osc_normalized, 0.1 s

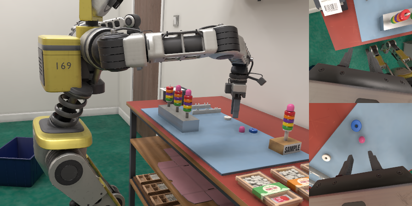R 553 -145 78, -1 0 -100, -55 -84 1, 44. L 331 277 205, 16 -9 -98, -49 -87 0, 44. Base. Camera -208 -993 386, 43 87 -25, 90 -43 4

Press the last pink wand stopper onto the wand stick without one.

[0.029, -0.051, -0.029, -0.002, -0.003, -0.045, 0.21, 0.000, 0.000, 0.000, 0.000, 0.000, 0.000, 0.20, 0.000, 0.000, 0.000]
